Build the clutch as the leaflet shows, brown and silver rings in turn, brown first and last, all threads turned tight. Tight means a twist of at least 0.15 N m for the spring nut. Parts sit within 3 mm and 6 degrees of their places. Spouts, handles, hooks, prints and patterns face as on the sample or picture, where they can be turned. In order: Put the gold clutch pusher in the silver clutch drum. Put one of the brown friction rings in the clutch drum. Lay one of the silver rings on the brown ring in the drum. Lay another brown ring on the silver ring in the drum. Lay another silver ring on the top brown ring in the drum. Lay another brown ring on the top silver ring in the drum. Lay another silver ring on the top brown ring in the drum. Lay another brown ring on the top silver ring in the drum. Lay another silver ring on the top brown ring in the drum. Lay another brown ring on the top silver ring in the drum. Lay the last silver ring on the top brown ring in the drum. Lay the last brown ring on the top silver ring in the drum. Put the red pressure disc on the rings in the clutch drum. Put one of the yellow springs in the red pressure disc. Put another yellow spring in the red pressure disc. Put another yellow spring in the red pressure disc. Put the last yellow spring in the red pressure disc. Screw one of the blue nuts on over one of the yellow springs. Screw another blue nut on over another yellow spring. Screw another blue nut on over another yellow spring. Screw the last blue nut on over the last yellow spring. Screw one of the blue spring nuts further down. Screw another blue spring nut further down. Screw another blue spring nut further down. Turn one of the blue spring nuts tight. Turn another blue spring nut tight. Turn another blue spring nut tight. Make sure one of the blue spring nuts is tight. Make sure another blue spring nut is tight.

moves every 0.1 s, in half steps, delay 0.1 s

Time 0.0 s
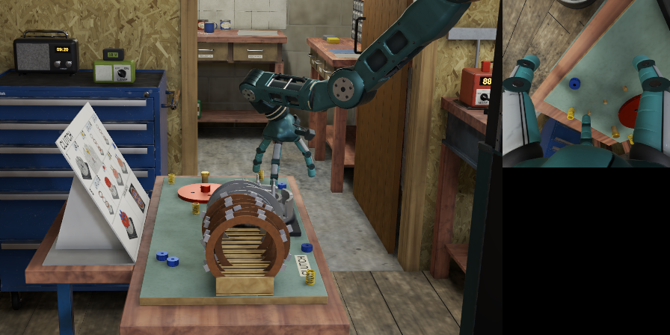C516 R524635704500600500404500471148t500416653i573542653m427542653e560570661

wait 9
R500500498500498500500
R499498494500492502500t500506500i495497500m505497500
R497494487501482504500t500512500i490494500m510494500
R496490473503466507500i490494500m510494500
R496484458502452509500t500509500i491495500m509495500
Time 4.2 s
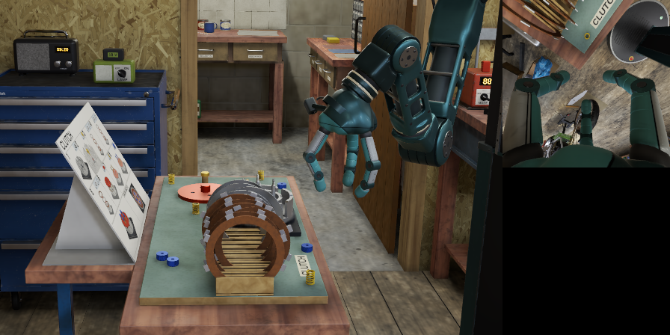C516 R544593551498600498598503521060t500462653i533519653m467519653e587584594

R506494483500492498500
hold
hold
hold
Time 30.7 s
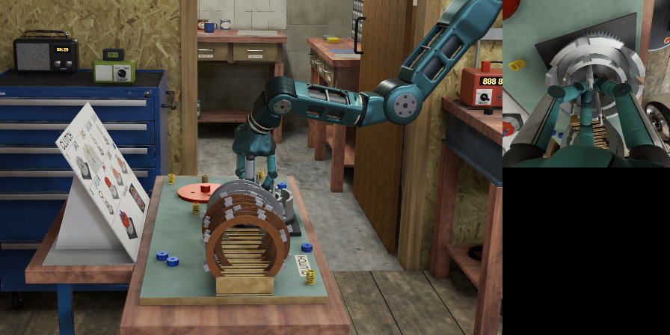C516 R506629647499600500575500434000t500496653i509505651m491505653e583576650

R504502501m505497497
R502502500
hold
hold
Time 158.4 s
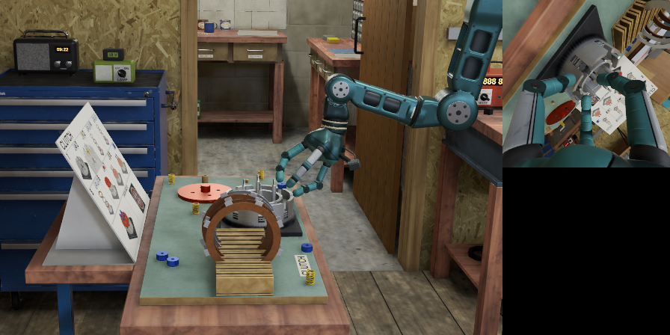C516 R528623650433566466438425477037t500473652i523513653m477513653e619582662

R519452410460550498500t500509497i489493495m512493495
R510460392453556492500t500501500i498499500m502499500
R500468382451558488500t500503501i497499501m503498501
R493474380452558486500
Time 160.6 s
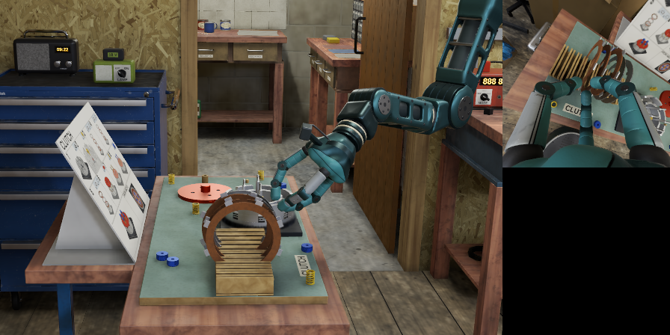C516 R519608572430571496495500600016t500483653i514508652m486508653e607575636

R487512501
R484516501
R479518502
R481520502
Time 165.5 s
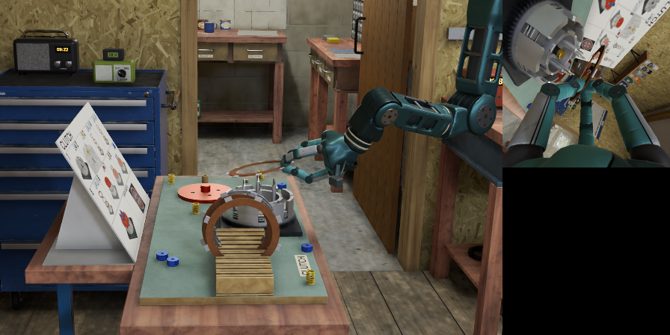C516 R524609639410531531470405510000t500489653i504502650m497502649e626583656

R502518502500494500500t500533477
R502528502500490500500
R502536502500490498500
R500538502500490498500
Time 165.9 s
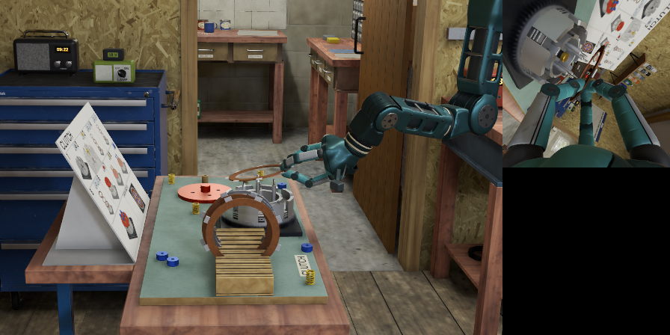C516 R524612639409532528470405509000t500489653i504502650m497502649e628583657

R500536502500490500500
R500532502500492500500
R500524502
R500514500
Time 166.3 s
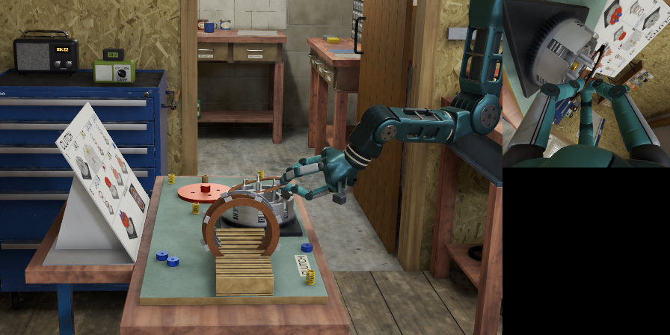C516 R524620639408532522468405507000t500489653i504502650m497502649e630583659

R500508500
R498506500
hold
Rt500529481i472484474m527484475
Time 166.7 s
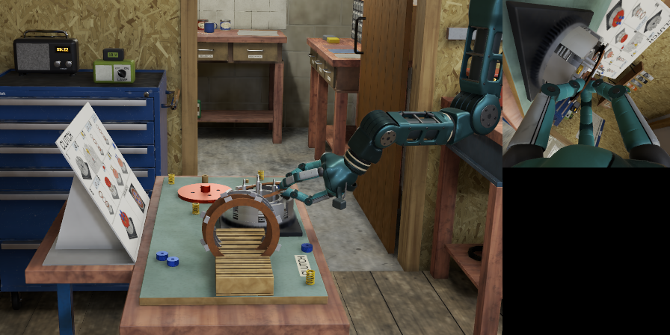C516 R523622639408532522468405506000t500489653i504502650m497502649e629583658

R498496500t500513494i487492491m513493492
R498492500t500499500i501500500m500500501
R500490500497500493500m499501500
R500492498495502485500t500502499i499500499m501500499
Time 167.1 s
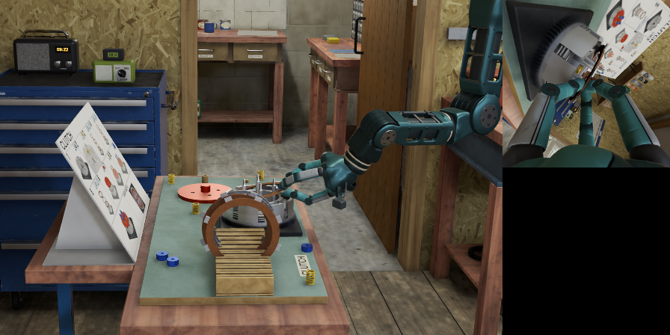C516 R524622639408532522468405507000t500488654i504502651m497502650e629583658

R505494497494504480500t500502499i499500499m500500499
R511496494493504476500t500501499i499500499m501500499
R513498495493504474500t500495499i506504500m494503500
R513500495493506474500t500497498i503502500m497502500
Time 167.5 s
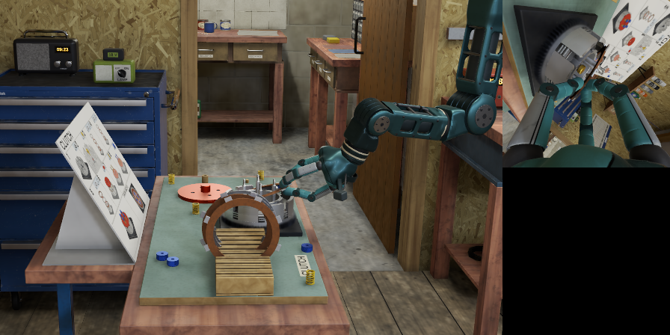C516 R525621639413545522456411511003t500486654i507504652m494503651e626583657

R509504496493506474500t500495499i506504500m493504501
R504508499493506474500t500499500i504502501
R498514502493506474500t500494500i508504500m491505501
R495518503493504476500t500498500i504502501m496502501
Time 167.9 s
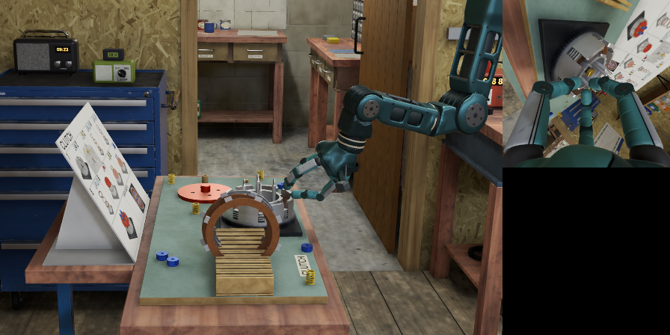C516 R527622638424561522441421517014t500482652i512507652m488507651e620582655

R493522503494504480500t500493500i507504500m493504500
R495526503495502487500t500485502i509505500m492505500
R495528503498502491500t500480504i508504500
R495532503t500476506
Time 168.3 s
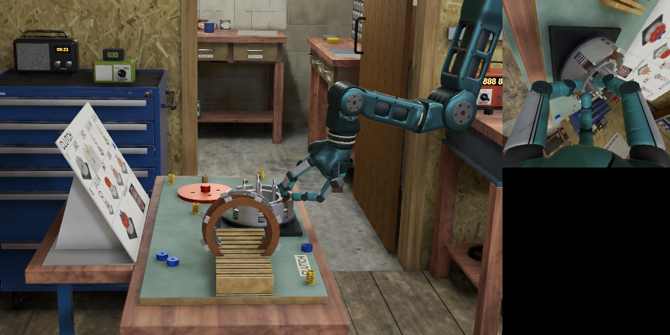C516 R527625638434572521432430523022t500487647i519511652m481511652e614580653

R498532502t500472509
R498530502t500467511
Rt500462513m499500501
Rt500458513
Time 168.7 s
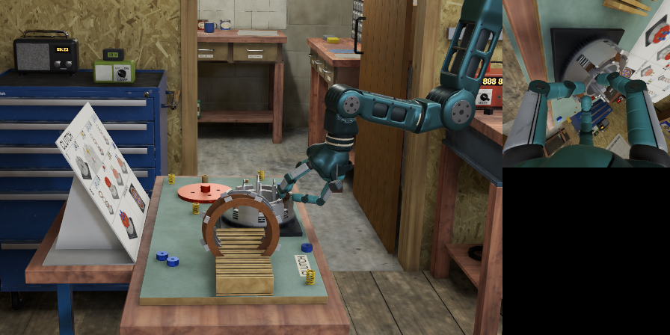C516 R526627638434572521431431523028t500489642i524514652m476514652e613580653

Rt500454513
Rt500451513
Rt500448513
R500526500502498500500t500447512
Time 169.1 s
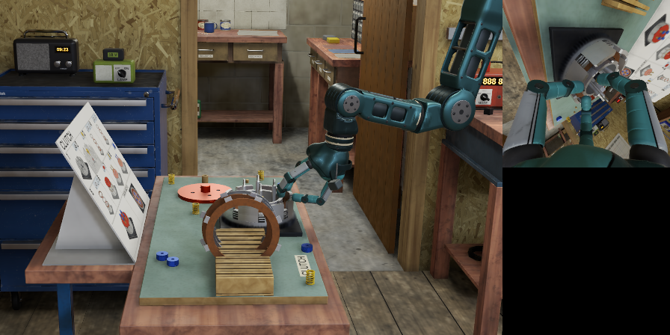C516 R526626638434572521432431523030t500487643i524514652m475514653e612580653

R502520500504498503500
R508510491509492506500
R517498479518484510500t500467510i499500500m502499499
R518482463532472515500t500509501i494497500m507496499
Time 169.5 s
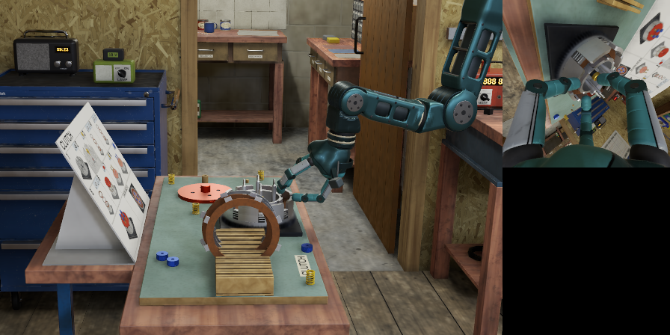C516 R527625638432570522433428520045t500464654i524514652m475514653e614580653

R519460447542460513500t500506497i490494501m510494500
R519462441552450507500t500501496i491495500
R509468437554444503500t500496497i495497500m504498500
R501476435557442500500t500508498i497499499m502499499
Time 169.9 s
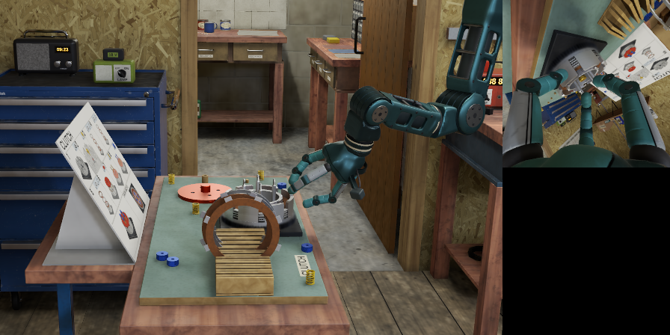C516 R530619628421558520439423481040t500455654i517510653m483510653e619581650

R496480432560442498500t500513500m501499500
R492480431562442497500t500513500
R494482431562442497500t500512500
R492482433560444496500t500513500
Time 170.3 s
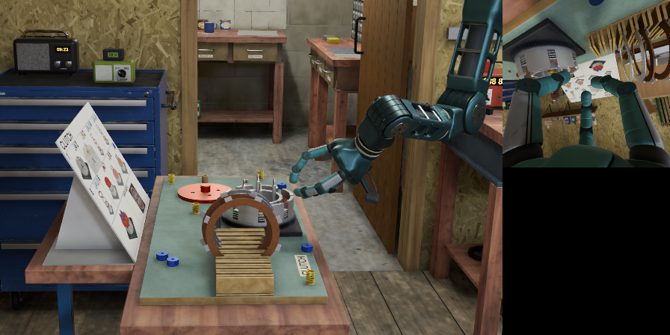C516 R529614614416553509457444429029t500465653i515509652m485509653e617580643

R485486434560446496500t500513500
R474496439556452495500t500502499i497498499m503498498
R466506446548458496500t500510495i486492492m514492492
R467510460535470497500t500504500i500500501m499500500
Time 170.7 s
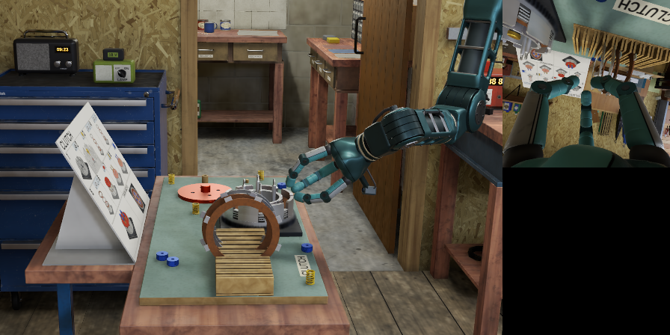C516 R526611600416554499489482402019t500479653i514508652m486508653e614577635

R472510476523480499500t500510497i492495496m508495496
R486506489510490500500t500516492i484491488m517490488
R495502497t500499501i505503502m495503502
hold
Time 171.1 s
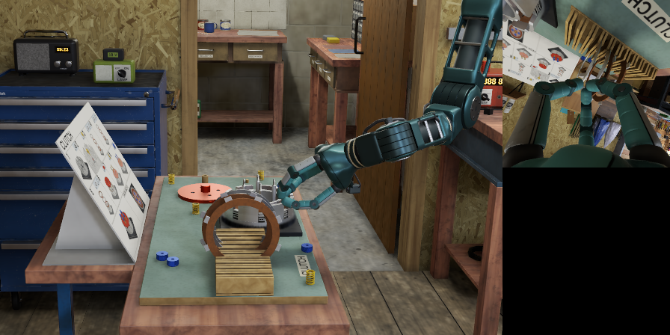C516 R521613594417556496505500400000t500489649i506504648m494503648e610574630

hold
R498502502t500497502
R494504501m498501501
R490506500
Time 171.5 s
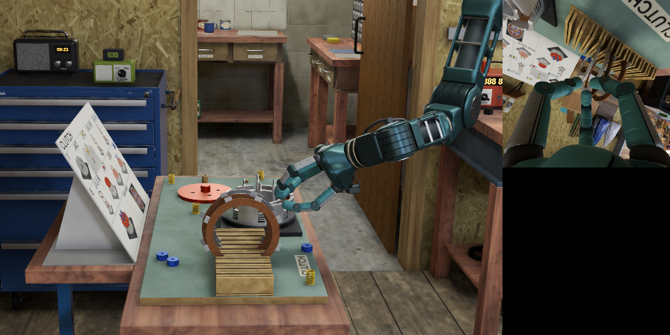C516 R521613594417555495505500400015t500483652i514508652m486508652e610574630

R486510499
R480512500
R476514499
R476514499
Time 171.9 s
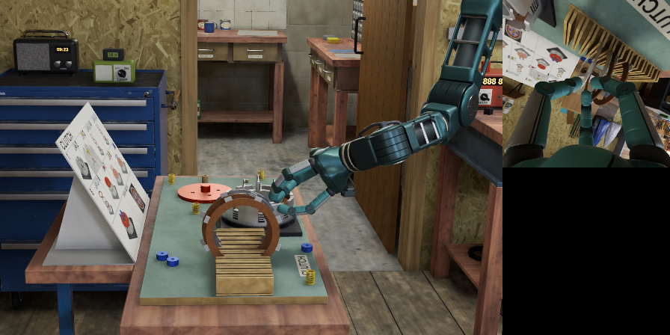C516 R518615594417555496505500400016t500483652i514508652m486508652e608572629

R480514500t500503500i498499500m502499500
R486510499t500505500i496498500m504498500
R492506500t500505500
Rt500505500i496498500m504498500
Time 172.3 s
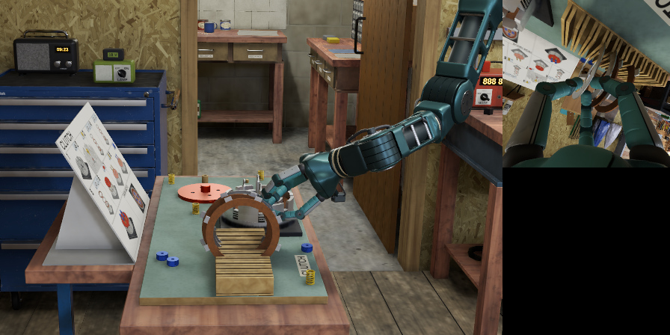C516 R513618594417555496505500400013t500486652i513507652m487508652e605570627

Rt500505500i496498500m504498500
R500500500t500505500i496498500m504498500
Rt500500499i500500499m505497500
Rt500499499i500500499m506497499
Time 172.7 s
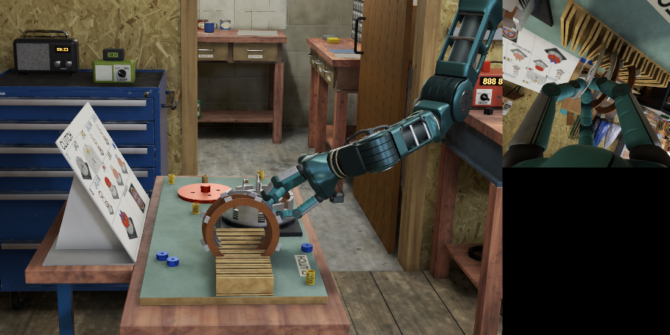C516 R513618594417555495505500400005t500490653i510506653m490506653e604570627

Rt500508497i492495496m508496496
Rt500521489i477487485m520488484
Rt500531480i467481472m531482471
Rt500533475i466480467m534480465
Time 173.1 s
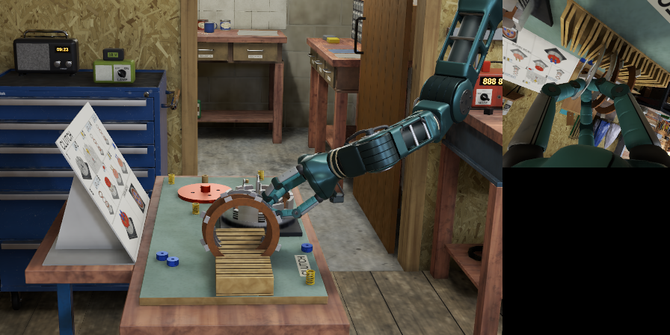C516 R513618593417555495505500400000t500490653i507504651m494504652e604570626

R500494500m533480467
R500486500t500532477i467481467m534481466
R500472500
R502458502498500500500
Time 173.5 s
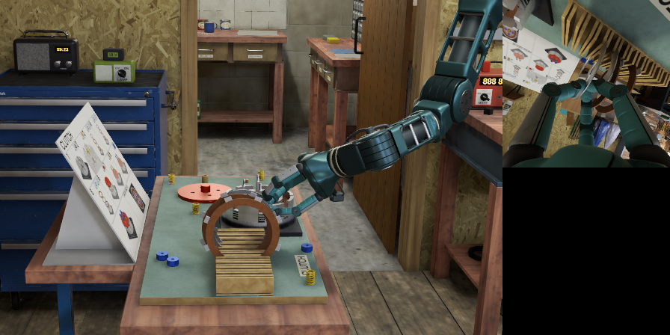C516 R513617594417556496505500400000t500491652i505503650m495503651e604570627

R502444511494502501500
R501436523488502499500
R503436544474506497500
R505444564462508494500
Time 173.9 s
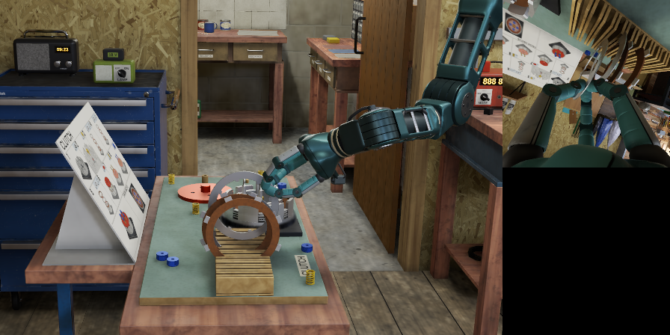C516 R513607595417556494504496400000t500491652i505503650m495503651e606572630

R507460585448510493500
R509474596440512494500
R510490600436514495500
R510500598436514495500
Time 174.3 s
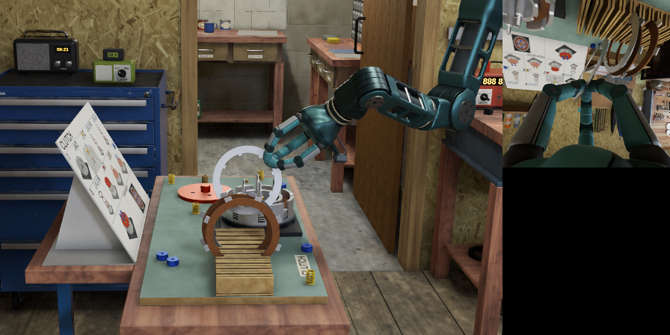C516 R515598611420556480497463407000t500491652i505503650m495503651e611578644

R513508595436514495500
R515514593434514494500
R519522594432516494500
R519528594432518494500
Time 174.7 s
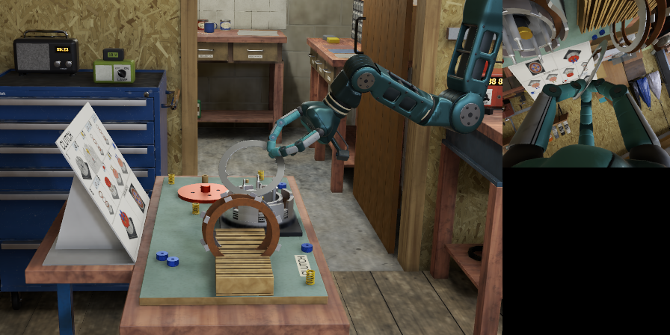C516 R517600631419547464486425435000t500491652i505503650m495503651e621582657

R519532584440516496500
R517534567449514498500
R511528545464510498500
R507522526478506499500
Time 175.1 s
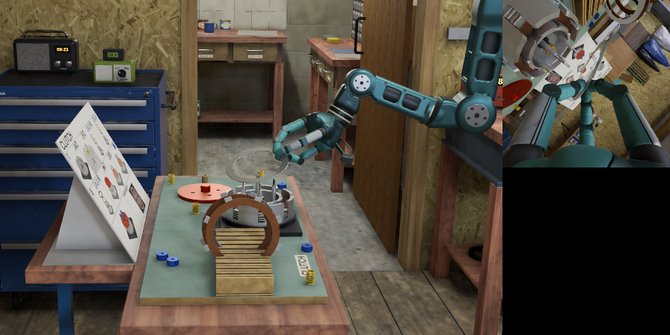C516 R521605648416532457478406474000t500491652i505503650m495503651e630583661

R504512511490502498500
R501506504496502499500
hold
hold
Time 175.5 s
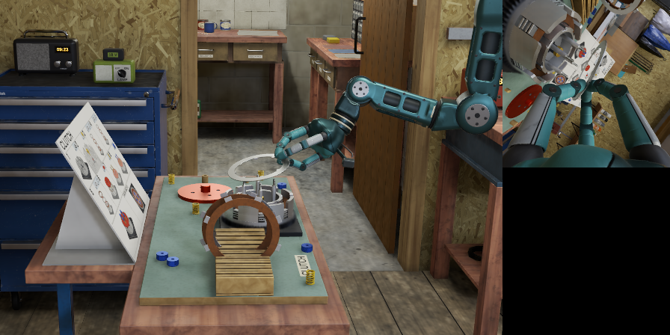C516 R522608652415528456476404485000t500491652i505503650m495503651e631583662

R502504498
R500510498
R500520500500500498500
R500528500500502498500
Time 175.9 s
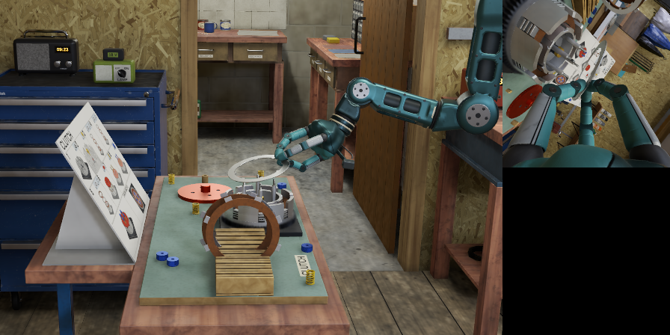C516 R522609651415528456476404485000t500491652i505503650m495503651e631583662

R502536500500502498500
R502540498499502496500
R500534500
R498528500500502498500
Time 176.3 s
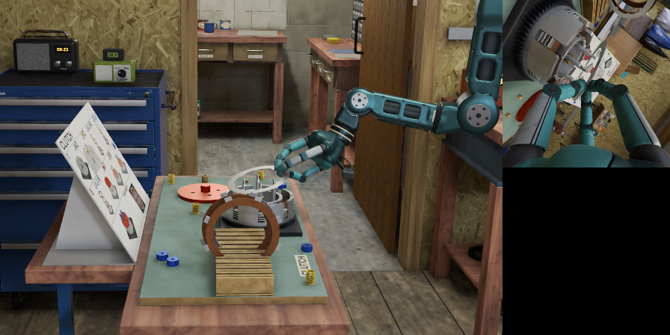C516 R522617651415530457474405486000t500491652i505503650m495503651e631583662

R500522500
R500514498
R500508500
R500506500
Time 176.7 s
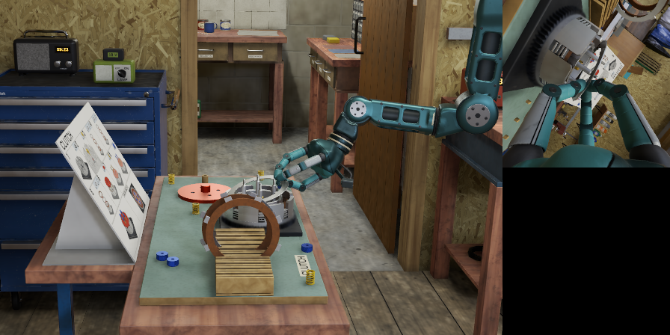C516 R522621651415531458473405486000t500491652i505503650m495503651e631583662

hold
Rt500525484i473485478m527484477
R498494500t500509496i490494494m510494494
R498490500t500499500i501500500m499500500
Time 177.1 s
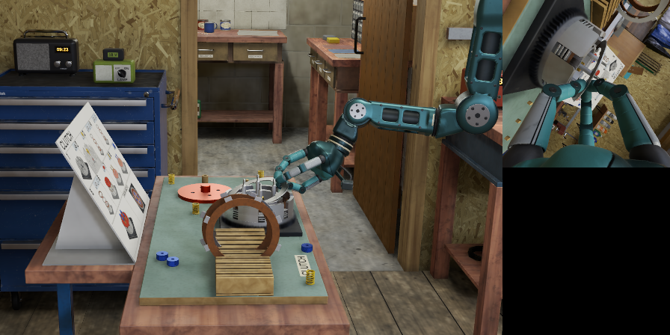C516 R521622651415531458473405486000t500491652i505503650m494503651e631583662

R500490500504500493500t500499500
R504494503507498485500t500502499i499499499m501499499
R507494504510498480500t500502499i499499499m501499499
R511494506513498476500t500500498i501500499m499500499
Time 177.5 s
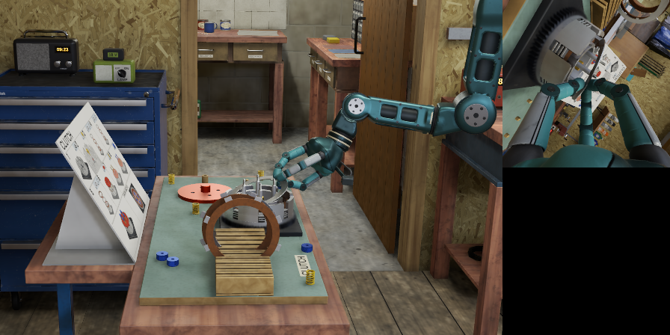C516 R522621651417536458468407483003t500488654i507504651m493504652e629583662

R516500510514498474500t500494498i507504500m493504499
R518504512512498474500t500499498i502501500m498501500
R512508509512498474500t500494499i507504501m494504501
R505510503514496474500t500497500i505503501
